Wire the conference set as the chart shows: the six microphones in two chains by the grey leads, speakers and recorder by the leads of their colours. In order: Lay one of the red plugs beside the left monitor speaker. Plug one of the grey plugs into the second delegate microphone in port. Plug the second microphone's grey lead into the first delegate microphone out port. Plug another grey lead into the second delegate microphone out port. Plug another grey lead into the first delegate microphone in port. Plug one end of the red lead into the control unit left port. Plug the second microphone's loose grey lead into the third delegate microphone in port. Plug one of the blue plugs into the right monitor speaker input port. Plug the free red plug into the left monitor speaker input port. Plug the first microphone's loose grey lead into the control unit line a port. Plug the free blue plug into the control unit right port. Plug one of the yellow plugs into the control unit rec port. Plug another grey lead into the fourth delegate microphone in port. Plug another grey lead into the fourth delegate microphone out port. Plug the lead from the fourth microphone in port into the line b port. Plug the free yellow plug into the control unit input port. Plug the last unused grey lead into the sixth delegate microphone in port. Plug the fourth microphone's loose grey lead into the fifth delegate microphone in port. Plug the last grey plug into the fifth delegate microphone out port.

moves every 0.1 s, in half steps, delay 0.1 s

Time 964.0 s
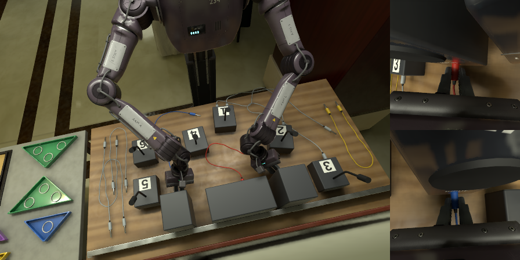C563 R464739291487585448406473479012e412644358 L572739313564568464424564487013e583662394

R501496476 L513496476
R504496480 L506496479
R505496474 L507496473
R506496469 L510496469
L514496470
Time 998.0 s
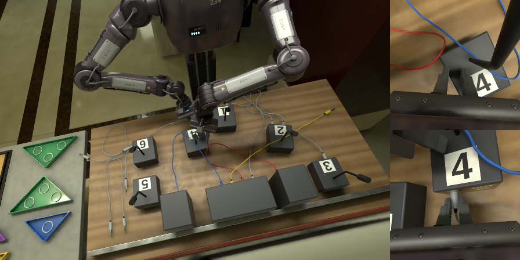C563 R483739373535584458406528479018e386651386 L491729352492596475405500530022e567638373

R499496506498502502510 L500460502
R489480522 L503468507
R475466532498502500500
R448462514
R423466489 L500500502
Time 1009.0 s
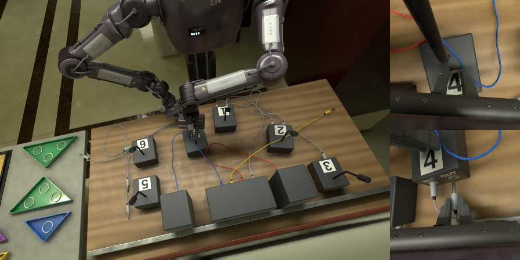C563 R470739377545579459411541480013e377639393 L479729355498596472400499505022e552643373

R509498467
R511498465 L507534507
R513498456 L504534511
R513496454496502499500 L504534513
R514496448 L503534517
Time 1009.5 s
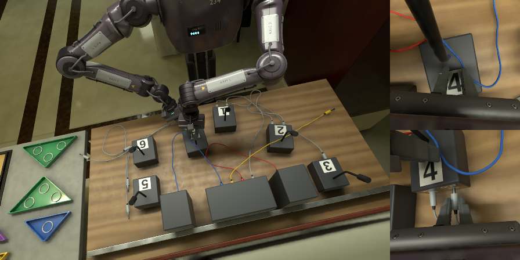C563 R470739373545581462411540480013e377638391 L479729355499596471400500505022e552643373

R514496450
hold
hold
R507496487493504496510 L502518509
R504496501 L503500505
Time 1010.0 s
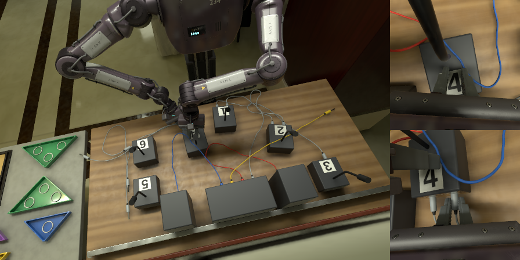C563 R471739371545580461411540480013e377638391 L479729355498596471400500504022e552643373

R503496505 L504480503
R500494510 L505460503502500500506e502476492
R491478525500502502500 L514448511502504498500e509462487
R475464534501502504500 L530444512505506497500e520444484
R439472529504506511500 L551438502505504497500e536436485
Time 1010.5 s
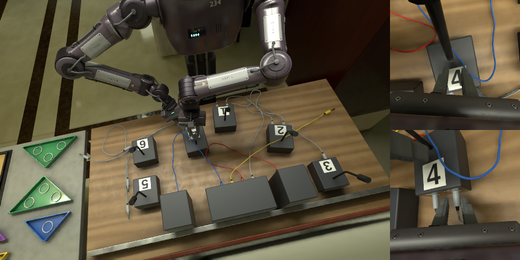C563 R468734374544580459410539481023e375635394 L483719356499597475400501507028e555635371

R409486515507512518505 L564434484505500497500
R395498495508518522500 L574440468502490500500e567472503
R392502479508524522500 L580450455498482502500e573486511
R396488469507530518500 L565468460498484502500e553490511
R406474471506530513500 L532486482e524492505
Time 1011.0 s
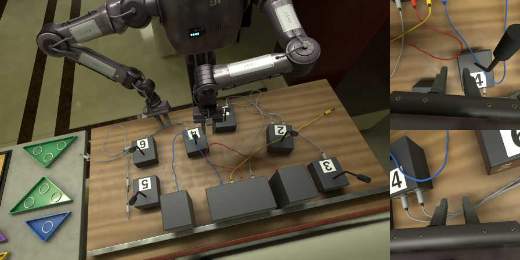C563 R441732371521589459403524501028e368618406 L501705347501597476400500498028e572626371

R442480482503520507500
R480494498
R500500502
hold
hold
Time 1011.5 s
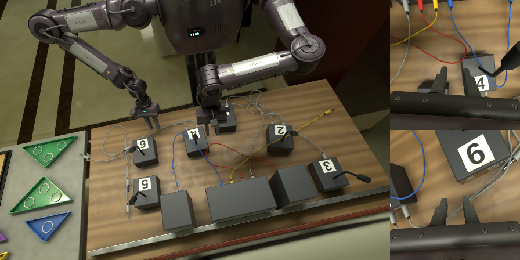C563 R433729369515590459403521510028e367613410 L502704347501597476400501498028e572626372

hold
hold
R503500505 L501500504
hold
R502500502
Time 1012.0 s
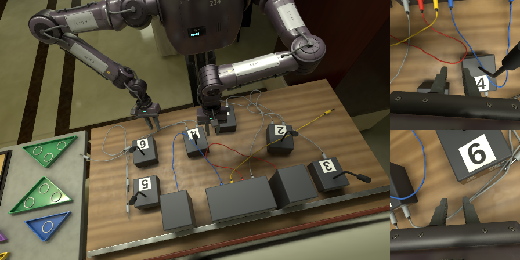C563 R433729369515590459403521510028e367613409 L502705347501597476400501498028e572626372

hold
hold
R481488492500508502500 L525498499496500501503e522484504
R457476481501516504500 L550498494494500501500e543470511
R434468473501524506500 L575498491494502501500e566454519
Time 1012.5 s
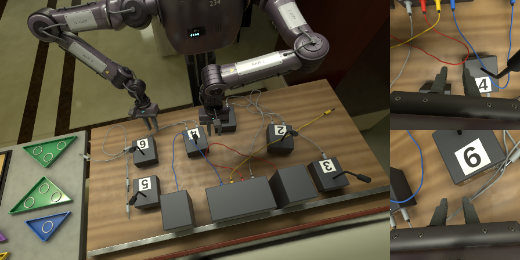C563 R429727367511590459403519516028e367609412 L507705346501596473400500498028e577623373

R420468464501530506500 L594498490492502500500e579460532
R414476459503534505500e501480537 L599500495490498500503e587482544
R412484458503534505500e499492524 L597504503492496500500e584496551
R413494458503534505500e500502508 L597510513492492500500e584502562
R412502460503536505500 L593514525492488500500e578512567
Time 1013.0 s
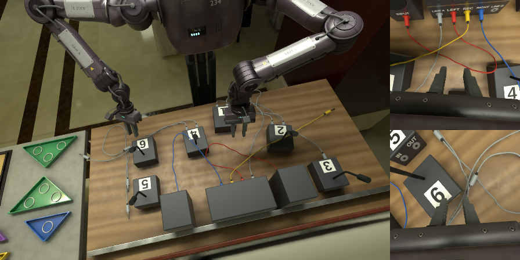C563 R405722355494591460412514545028e367604421 L533706345501594466400500495031e600617386

R412508462503536505500 L590520538494482501500e565520572
R411512464505534505500 L587522546494478499500
R411520466505534505500 L583526553494476499500
R409524468507534507500 L578528556494472499500
R408528471507532507500 L578526556496468499500
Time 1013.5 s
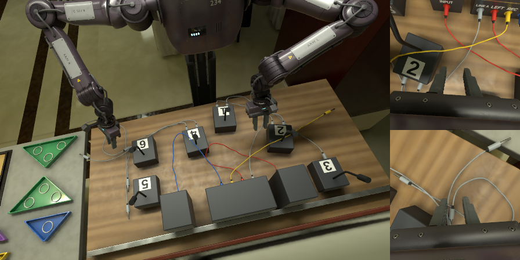C563 R380726345478593470431507572028e367609414 L556712357510592461403499474031e617622406

R412530472507532507500 L577526554498468500500e530500565
R427528479507526507500 L572522547498466500500
R446520485505520505500 L571520541496466497500
R471510494504510503500 L570518536496466497500
L567516534498466500500
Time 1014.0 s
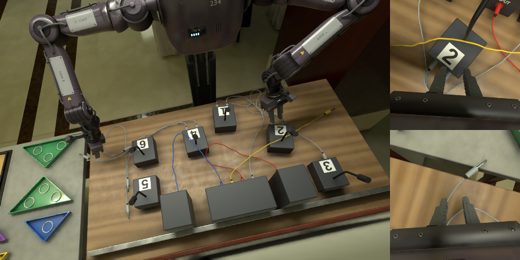C563 R362733339468593480448500585028e368615405 L576718369523591464417499445031e624622423

L567516532498466500500
L564514525498468498500e507518546
L553512521498472498500e505530548
L546510517498476500500e498530549
L542508514498478500500e497528544
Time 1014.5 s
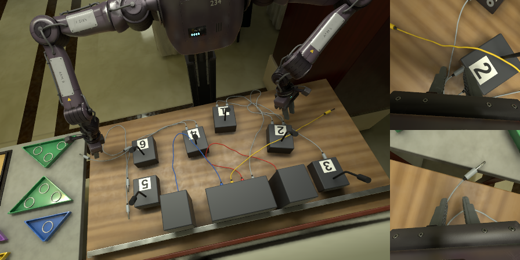C563 R362733339468593480448500585028e368615405 L592722376533590471436499423031e626627436

L542508514500480498500e497530538
L542508514500480498500e495528536
L542508514498480500500e494524540
L544510517498478500500e492526539
L551512518498474498500e491530537
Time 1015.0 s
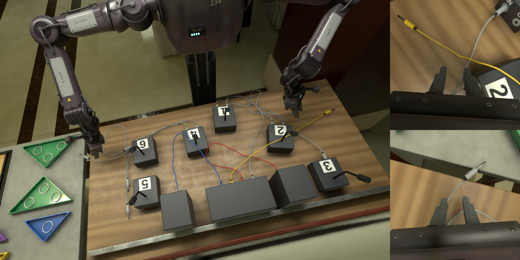C563 R363733339468593480447500585028e368615405 L603724379539589478452500412031e624634447

L557514520498472498500e486532538
L565516521498470498500e486530538
L573518525498468498500e485528536
L577518525498466498500e484528531
L578520528499466496500e483528523
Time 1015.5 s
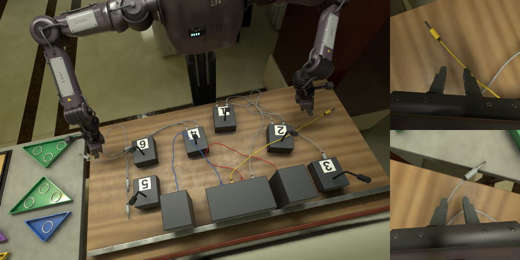C563 R363733339468593480447500585028e368615405 L621729385546588490479500402031e621641457

L578520528499466496500e484526517
L576520527501468496500e485526511
L563516523500472498500e484528507
L546514517498480498500e482530509
L525506509500490498500e489522504
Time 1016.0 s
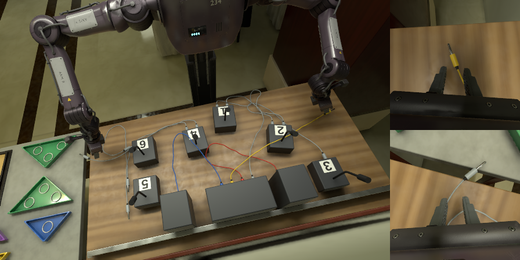C563 R363733339468593480447500585028e368615405 L640734391549587503507500400031e616648461

L507500504
hold
hold
hold
hold
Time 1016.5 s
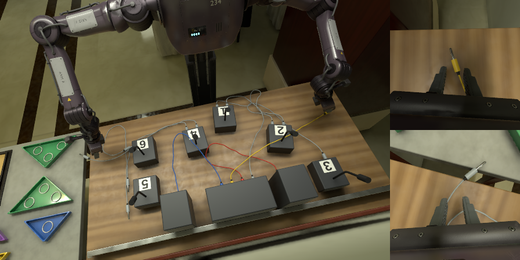C563 R363733339468593480447500585028e368615405 L641734391549587504508500400031e616649461

R500498502
R498498502 L500498502
hold
hold
R500498502
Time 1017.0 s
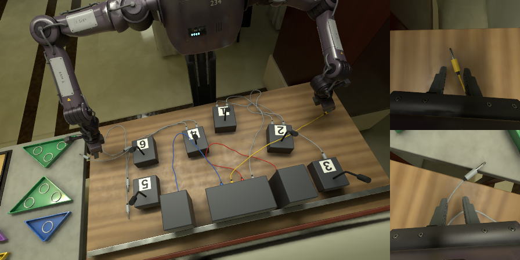C563 R362733339468593480447500585028e368615405 L640734391549587504508500400031e616649461

hold
R496502499501502496506
R493510496506504491500
R487520493509506485500 L502506500498500500497
R479528492513508478500 L509518498e489516504
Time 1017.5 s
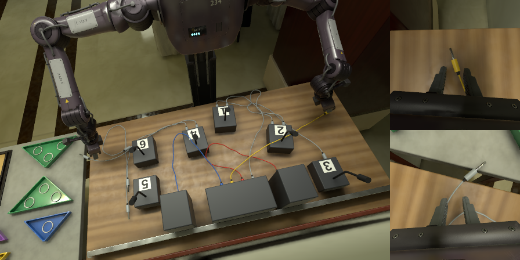C563 R361735338473595485450500587033e369617403 L641735391550587504508500400031e616649461

R477532491513510476500 L515532499500498500500e483530505
R483534493511510478500 L516542501e481528502
R491532496507506485500 L516540501e485520501
R496526501504502493500 L510528502498500498488e489514502
R499516504 L504516503e493508503
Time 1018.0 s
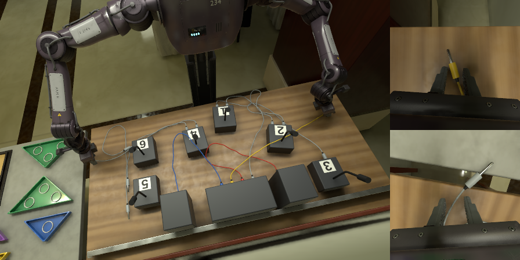C563 R357745336489599495456500590034e372624394 L644744391550586505509500400017e612655462

R500506502 L501506504
hold
hold
R502498502500500500466 L502502502500500502492
L502502502500500502492
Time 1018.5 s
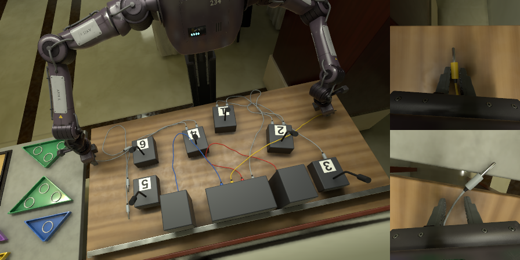C563 R356746336489599495456500590034e372624394 L644744391550586504509500400013e611655462

L502502502500500500494
L502502502500500500494
L502502502500500500494
hold
hold
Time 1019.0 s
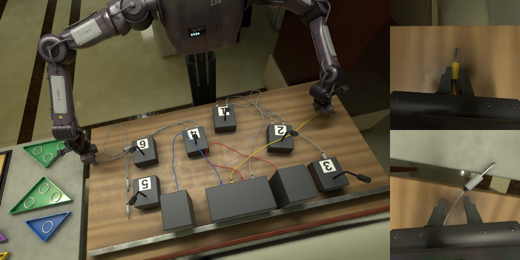C563 R356746336489599495456500590034e372624394 L644745391550586504509500400013e611655462

hold
hold
hold
hold
hold
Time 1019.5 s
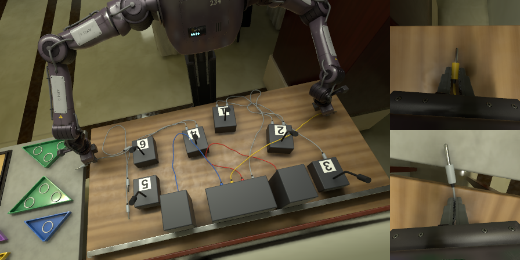C563 R356746336489599495456500590003e372624394 L644745391550586504509500400013e611655462

R510488500500496502500
R524476494500492502500
R531470490500486500500
R531474490500480500500
R529482489498478502500
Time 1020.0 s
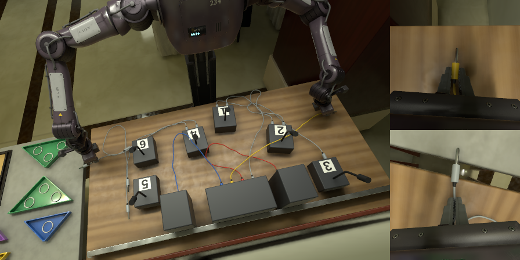C563 R362741334489599493447500585003e371622395 L644745391550586504509500400013e611655462

R527488489497478504500
R523492488497478504500
R521496488497476504500
R519498487497476504500
R519500485498478502500
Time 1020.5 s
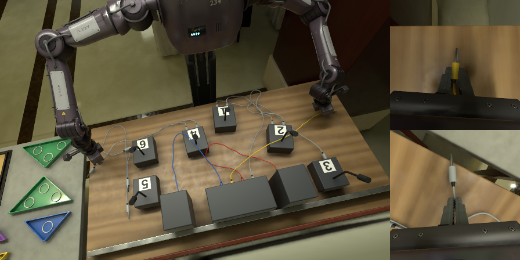C563 R368739330488599489429500571003e371622395 L644745391550586504509500400013e611655462

R520504484498478502500
R520508480497478504500
R521510478497476504500
R520514473496476501500
R518516473496478501500
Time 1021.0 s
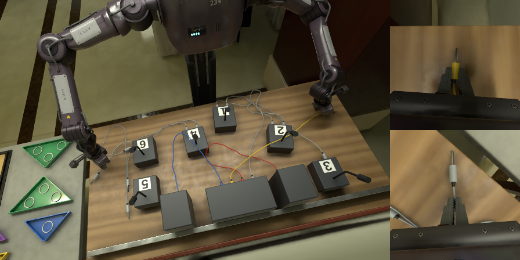C563 R373742324490598484415500553003e373624392 L644745391550586504509500400013e611655462

R516516473498482502500
R512512480500488502515
R505504493500494500500
R502498500498498500500
hold
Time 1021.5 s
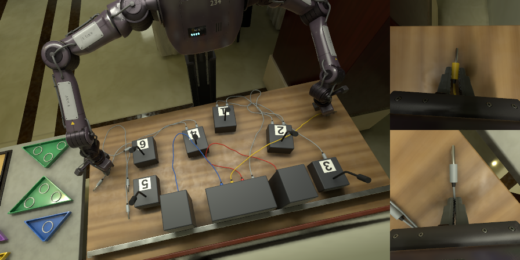C563 R375745319491598481411500545003e375627389 L644745391550586504509500400013e611655462

hold
hold
hold
hold
R500488502500500502510
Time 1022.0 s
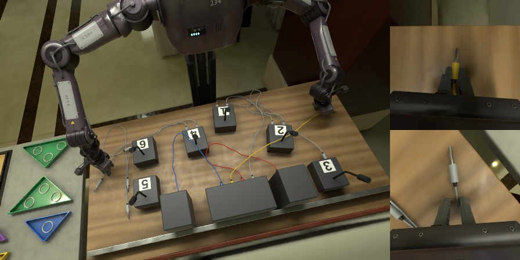C563 R375745319491598481411500545018e375627389 L644745391550586504509500400013e611655462

R500470502
R498460498491502504500
R498462491480504508500
R492468488475506513500
R489472482473508515500
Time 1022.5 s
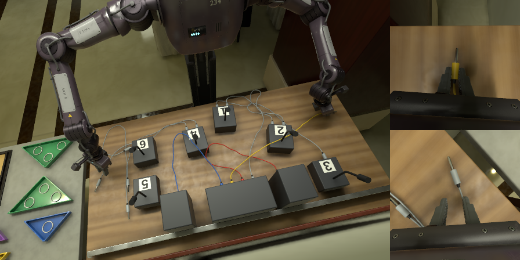C563 R374737318484594470412500547028e371622395 L644745391550586504509500400013e611655462

R489478482475506513500
R491484484480504510500
R496490491488504508500
hold
hold
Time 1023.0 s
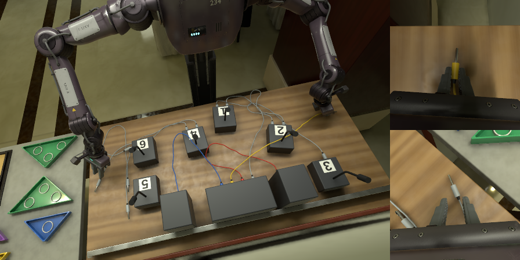C563 R372733314474587457414500551028e370621397 L644745391550586504509500400013e611655462

hold
R496504497498492500495
R493512493498482500500
R490518490500474500500
R488522487500468500500
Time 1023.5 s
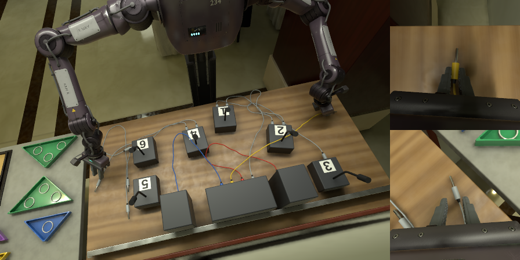C563 R370736312480586454409500541027e371622397 L644745391550586504509500400013e611655462

R490528488500468500500
R492530490500472500494
R496528491500482500500e511514478
R497524495
R499512496
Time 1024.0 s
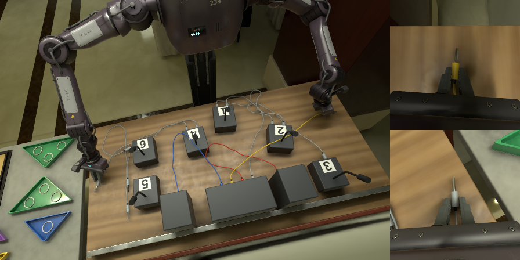C563 R368744309490587451402500521017e373626393 L644745391550586504509500400013e611655462

hold
hold
R502498500498500500483
hold
hold
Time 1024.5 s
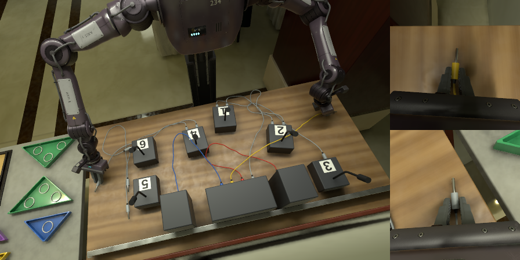C563 R368745309490586451402500521017e373626392 L644745391550586504509500400013e611655462

hold
hold
hold
hold
hold
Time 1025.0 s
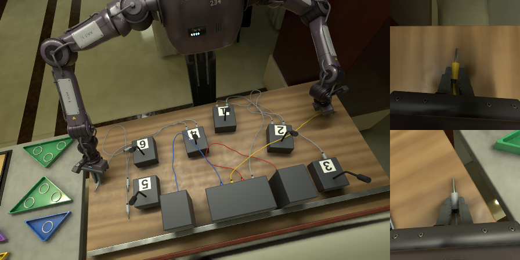C563 R368745309490586451402500521013e373626392 L644745391550586504509500400013e611655462

hold
hold
R504496503
hold
hold
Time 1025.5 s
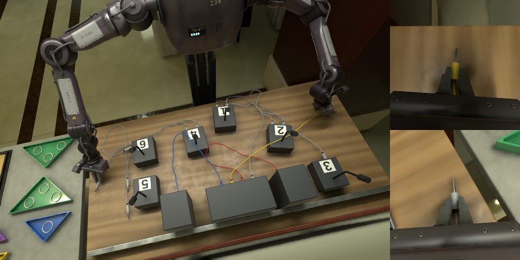C563 R368745309490586451402500521013e373626392 L644745391550586504509500400013e611655462

hold
R509472508500496498500
R520446520501490494500
R534432544501480494500
R546432564503472495500
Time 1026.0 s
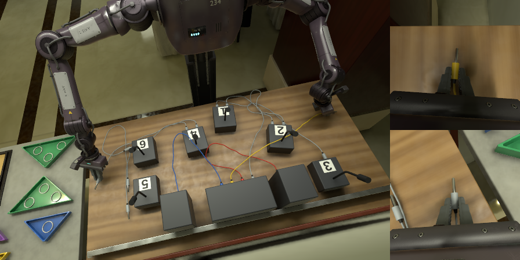C563 R372735313496587451401503513013e369619400 L644745391550586505509500400013e611655462

R554440576507466497500
R561450583509464498500
R567458585508462500500
R569462583508462502500e499470557
R574464580509466504500 Le500500498
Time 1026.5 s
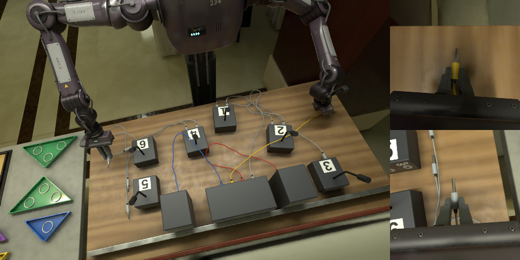C563 R389722335512590458402504480013e367607418 L644745391550586504509500400013e611656462

R579462573509468504500e502476539
R585462564509470504500
R591464555507474504500
R596462540508480502500
R599460526508484502500
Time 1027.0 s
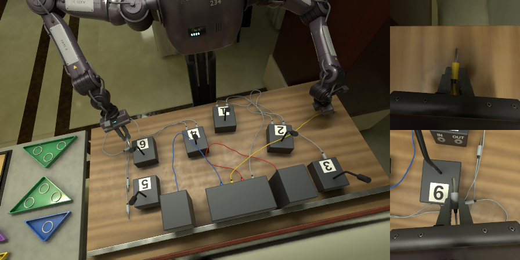C563 R412712351518593469410503456013e367602425 L644745391550586504509500400013e611656462

R600460510507488504500
R600462498507492504500
R599466485508496502500
R597468472506498501500
R597470462506502501500
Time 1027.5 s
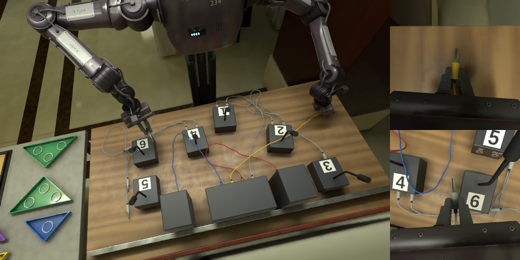C563 R439702349518596477414504450013e368614405 L644745391550586504509500400013e611656462

R595474454506504501500e547554369
R590480449506506501500
R587482442504508503500
R587488440504508503500e583514388
R586494438502510502500e587486399
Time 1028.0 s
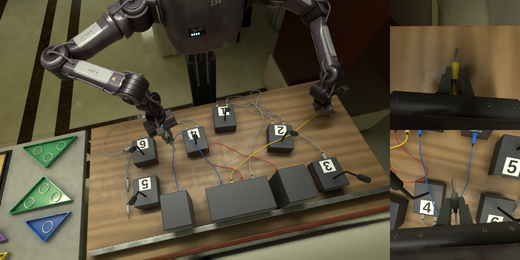C563 R464697334515597481411505456013e385624372 L644745391550586505509500400013e611655462

R586500438499512506500e594470407
R585506440498512508500e611462414
R586518448496512511500e623458425
R584532456491514516500e639462436
R578552469486514522500e647490450
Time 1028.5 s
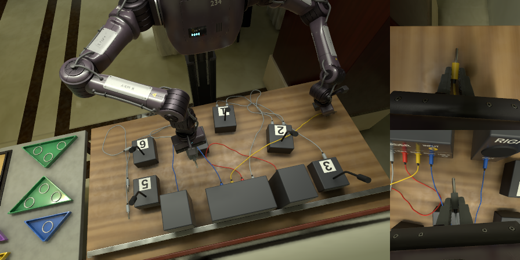C563 R488701318502597477406494467013e417614350 L644745391550586505509500400013e611655462

R567568483483512525500e647520468
R549584491477510524500
R529594489473506521500
R507602485472500517500
R493602484471496513500
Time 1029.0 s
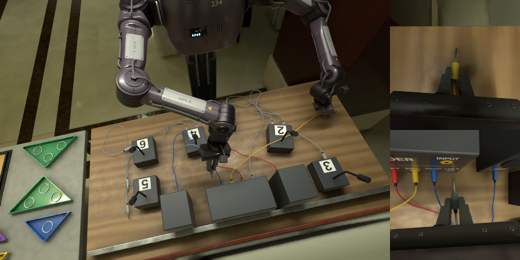C563 R499724312480588457407469479013e449625347 L645745391550586504509500400013e611656463

R486588487474494509500e529566518
R485566491480494506500e511562518
R488538498489496504500e500540512
Re497518505
hold
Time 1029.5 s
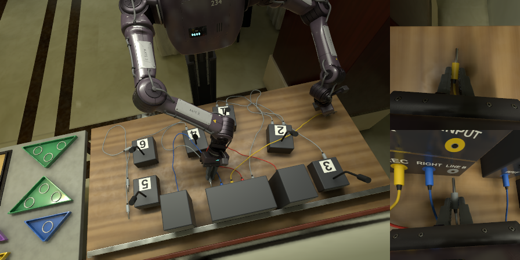C563 R497738309477579443410460481013e453637350 L645745391550586504509500400013e611655463

hold
hold
hold
R497500504
R495502503
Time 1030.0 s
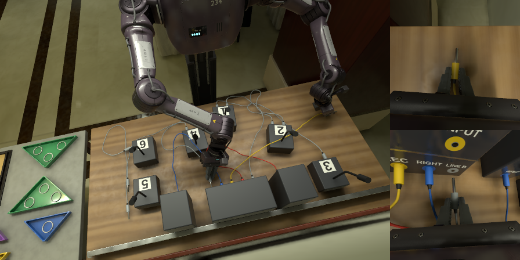C563 R497738310477579443410461481013e452637350 L645745391550586504509500400013e611655462

hold
hold
hold
R500498490
R502496478e500506502
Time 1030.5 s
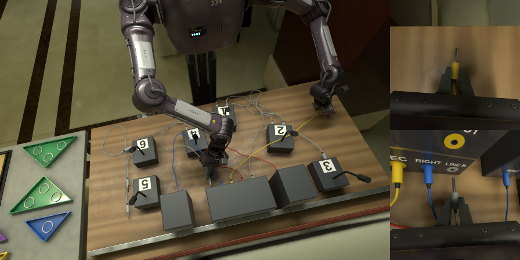C563 R497739309477579444410460481013e452637350 L645745391550586504509500400013e611655462

R505496475502500498500e500508502
R503500476e502508502
R503498474
R504498470498500500500
R507498467
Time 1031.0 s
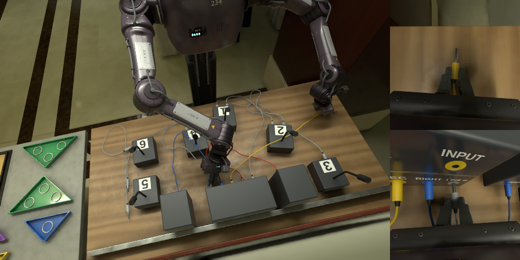C563 R498739302477580445410461480013e453639351 L645745391550586504509500400013e611655463

R507498465
R505498464
R504498470
hold
hold
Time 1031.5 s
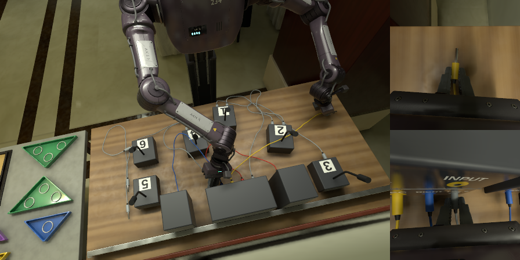C563 R499739298476581446410461481013e455639351 L645745391550586504509499400013e611655462

hold
R500498488496500499510
R498498500
R498498502
hold
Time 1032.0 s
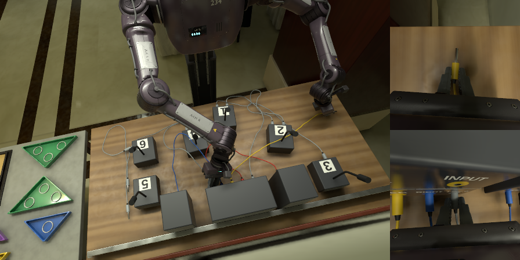C563 R499739298476580445410461481023e455639351 L645745391550586505509500400013e611656462

hold
R498494508 L498498502
R500476520500498498500 L486480499498508502500e493502513
R503454535502498498500 L472456496495516503500e483504533
R496430550512504502500 L452434495496522501500e482502539
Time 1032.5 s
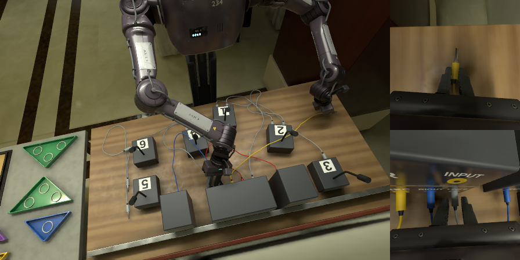C563 R500734302478580445410461480023e452637350 L642740390549587500503498400013e610655467

R485414554524510505500e496458489 L432428493496528501500e491492533
R469410543538514505500e491434484 L417442488494532501500
R451410531547516501500e481402482 L405462483494534501500
R437416520547506491500e440388484 L398478480494534501500
R426426514541494478500e392398499 L394486479493534503500
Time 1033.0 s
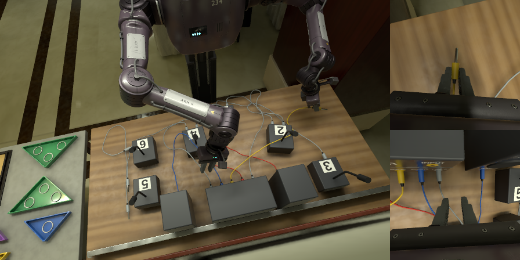C563 R490710312474594476408469476023e443616346 L619728386546587481474493404013e611649474

R416438512533480466500e356422518 L393492477493536503500
R413446509525470458500e335456541 L391494474495536503500
R409456504516462458500e342482558 L394494469495534503500
R406466500511456464500e364500567 L397494463495534505500
R403478495505454473500e395508565 L402490458497536505500
